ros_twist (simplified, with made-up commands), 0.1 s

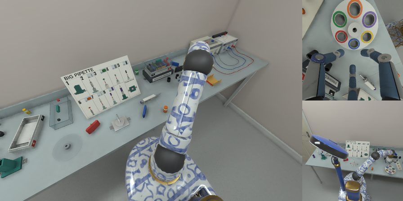R 415 -433 906, 1 -1 -100, -37 93 -1, 48, tips 0 -32 147, 27 16 146, -27 16 146. Base. Camera 4 112 1496, 53 -32 -78, -52 -86 0

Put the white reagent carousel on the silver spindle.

twist: {linear: {x: -0.060, y: -0.059, z: 0.028}, angular: {x: -0.01, y: 0.01, z: -0.65}}
gripper: {position: 0.052}
thumb: {thumb_x: 0.000, thumb_y: 0.000, thumb_z: 0.000}
index: {index_x: 0.000, index_y: 0.000, index_z: 0.000}
middle: {middle_x: 0.000, middle_y: 0.000, middle_z: 0.000}
cmd_vel: {linear: {x: 0.000, y: 0.000}, angular: {z: 0.00}}
